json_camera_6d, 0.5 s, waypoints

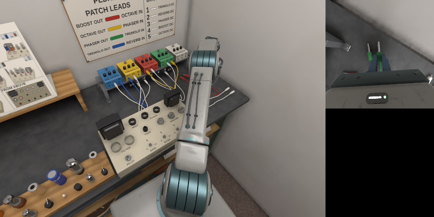R 272 -251 1030, 11 35 93, 94 27 -22, 12. Base. Head -30 50. Camera 665, 0 -65 -76
{"arm": {"position": [0.272, -0.251, 1.030], "rotation": [0.326, -0.896, 0.303, 0.939, 0.268, -0.217], "gripper": 0.012}, "base": [0.000, 0.000, 0.000], "head": [-0.522, 0.866]}

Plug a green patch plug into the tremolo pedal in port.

{"arm": {"position": [0.211, -0.261, 0.927], "rotation": [0.128, -0.936, 0.328, 0.991, 0.107, -0.081], "gripper": 0.000}, "base": [0.000, 0.000, 0.000], "head": [-0.522, 0.866]}
